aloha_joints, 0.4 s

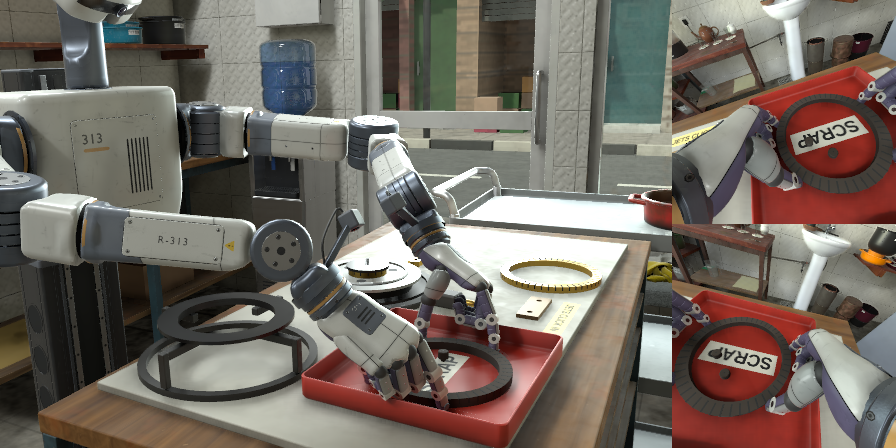R joints 84 16 -93 60 74 -41 55, 739 0 29, -3 40 -92, 100 6 -1, 59, tips 12 -2 124, 11 100 124, 6 44 72, -10 40 65, -22 39 59. L joints 84 37 -95 82 56 -48 84, 714 148 30, 11 -38 -92, -96 -29 0, 59, tips 12 2 124, 11 -100 124, 6 -43 72, -10 -40 64, -22 -39 58. Torso joints 644. Base. Camera 1190 -592 406, -67 71 -23, 73 68 -3
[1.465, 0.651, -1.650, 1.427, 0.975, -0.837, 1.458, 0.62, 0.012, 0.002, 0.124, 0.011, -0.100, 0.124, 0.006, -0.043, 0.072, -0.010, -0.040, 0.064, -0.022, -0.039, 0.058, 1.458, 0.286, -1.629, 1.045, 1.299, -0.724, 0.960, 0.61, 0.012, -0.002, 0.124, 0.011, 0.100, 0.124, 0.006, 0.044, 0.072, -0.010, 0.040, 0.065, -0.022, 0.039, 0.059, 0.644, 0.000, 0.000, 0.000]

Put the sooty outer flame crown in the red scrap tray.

[1.460, 0.684, -1.643, 1.441, 0.988, -0.815, 1.423, 0.62, 0.012, 0.004, 0.124, 0.012, -0.101, 0.124, 0.006, -0.043, 0.072, -0.010, -0.040, 0.064, -0.021, -0.039, 0.058, 1.450, 0.312, -1.612, 1.048, 1.322, -0.714, 0.911, 0.61, 0.015, -0.004, 0.125, 0.015, 0.098, 0.125, 0.006, 0.043, 0.073, -0.010, 0.040, 0.066, -0.021, 0.039, 0.060, 0.644, 0.000, 0.000, 0.000]
